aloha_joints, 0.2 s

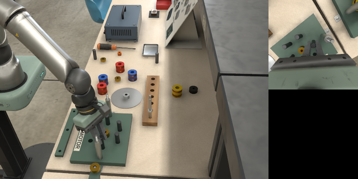R joints 49 34 20 99 -18 35 10, 527 -330 65, 22 -13 -97, -50 -86 0, 15. Torso joints 524. Camera 726 -932 782, -10 76 -64, 99 10 -4
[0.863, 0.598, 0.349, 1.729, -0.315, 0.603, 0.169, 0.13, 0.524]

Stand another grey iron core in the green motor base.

[0.860, 0.603, 0.345, 1.732, -0.318, 0.594, 0.172, 0.00, 0.524]
